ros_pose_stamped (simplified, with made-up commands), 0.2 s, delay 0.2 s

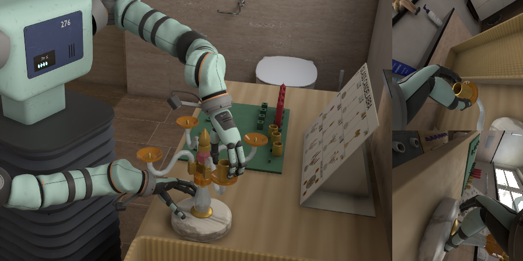R 468 35 36, 80 14 -59, -11 99 8, 79, tips 2 -5 103, 13 88 104, 3 85 105. L 605 -43 247, -3 2 -100, -93 36 3, 43, tips 13 -11 105, 21 -67 105, 5 -67 105. Base. Camera 1036 -834 818, -47 74 -48, 84 55 2
right_pose: {position: {x: 0.4683, y: 0.0346, z: 0.0359}, orientation: {x: -0.033, y: 0.890, z: 0.060, w: 0.451}}
right_gripper: {position: 0.0793}
right_thumb: {thumb_x: 0.0023, thumb_y: -0.0055, thumb_z: 0.1033}
right_index: {index_x: 0.0129, index_y: 0.0881, index_z: 0.1038}
right_middle: {middle_x: 0.0027, middle_y: 0.0847, middle_z: 0.1055}
left_pose: {position: {x: 0.6054, y: -0.0429, z: 0.2467}, orientation: {x: 0.565, y: -0.825, z: -0.016, w: 0.006}}
left_gripper: {position: 0.0434}
left_thumb: {thumb_x: 0.0127, thumb_y: -0.0113, thumb_z: 0.1047}
left_index: {index_x: 0.0205, index_y: -0.0671, index_z: 0.1051}
left_middle: {middle_x: 0.0048, middle_y: -0.0675, middle_z: 0.1053}
base: {forward: 0.0000, left: 0.0000, turn_left: 0.000}

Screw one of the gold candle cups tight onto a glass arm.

right_pose: {position: {x: 0.4693, y: 0.0329, z: 0.0292}, orientation: {x: -0.034, y: 0.892, z: 0.058, w: 0.447}}
right_gripper: {position: 0.0784}
right_thumb: {thumb_x: 0.0125, thumb_y: -0.0062, thumb_z: 0.1045}
right_index: {index_x: 0.0178, index_y: 0.0855, index_z: 0.1051}
right_middle: {middle_x: 0.0031, middle_y: 0.0844, middle_z: 0.1054}
left_pose: {position: {x: 0.6081, y: -0.0441, z: 0.2465}, orientation: {x: 0.844, y: -0.536, z: -0.017, w: 0.000}}
left_gripper: {position: 0.0315}
left_thumb: {thumb_x: 0.0127, thumb_y: -0.0173, thumb_z: 0.1047}
left_index: {index_x: 0.0197, index_y: -0.0610, index_z: 0.1052}
left_middle: {middle_x: 0.0053, middle_y: -0.0610, middle_z: 0.1053}
base: {forward: 0.0001, left: -0.0001, turn_left: 0.000}
